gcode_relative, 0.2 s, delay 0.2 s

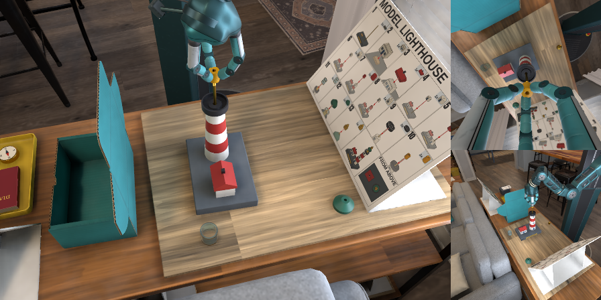R 157 -505 302, 0 3 -100, 43 90 3, 14, tips 0 -14 152, 15 9 152, -14 8 152. Base. Camera 343 -1026 792, -18 57 -80, 96 29 -1

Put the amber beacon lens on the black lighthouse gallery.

G91 G1 X-0.4 Y0.8 Z-4.4 A0.0 B0.0 C0.0 S0.5
